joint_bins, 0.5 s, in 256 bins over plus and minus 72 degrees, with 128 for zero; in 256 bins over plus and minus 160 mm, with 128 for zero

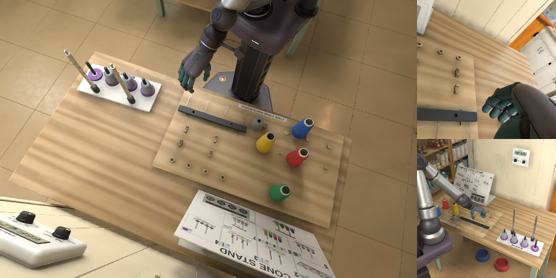R joints -68 22 -64 137 115 9 -94, 426 42 151, 1 0 -100, 99 -13 1, 51, tips 15 14 124, 21 80 125, 4 80 126, -12 80 122, -27 83 109. Torso joints 754. Base. Camera 764 361 871, -27 -20 -94, -65 76 2

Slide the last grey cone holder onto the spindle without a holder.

97 131 142 121 150 100 141 136 128 128 128 128 128 128 128 128 128 128 128 128 128 128 128 128 128 128 128
